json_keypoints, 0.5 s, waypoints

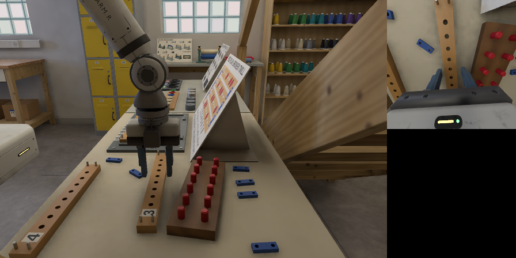R 540 20 48, 1 0 -100, 100 3 1, 47. Camera 636 -512 348, -2 94 -35, 100 2 -1
{"arm": {"points": [539.5, 19.8, 167.7, 506.9, 19.1, 47.5, 573.6, 20.9, 47.9]}}

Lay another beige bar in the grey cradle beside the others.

{"arm": {"points": [536.7, 21.4, 137.3, 504.0, 20.7, 17.1, 570.7, 22.5, 17.5]}}
